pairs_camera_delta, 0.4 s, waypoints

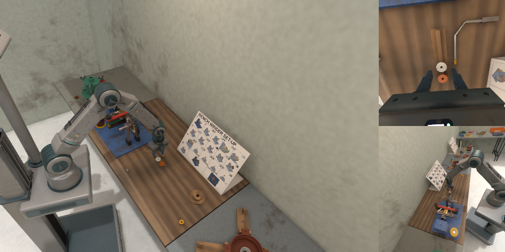R -188 173 1483, -9 73 68, 78 -37 50, 45. Base. Camera 2033, 9 -73 -68

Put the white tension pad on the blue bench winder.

position x=-4 y=+27 z=+24 | base forward=+0 left=+0 turn_left=+0.0
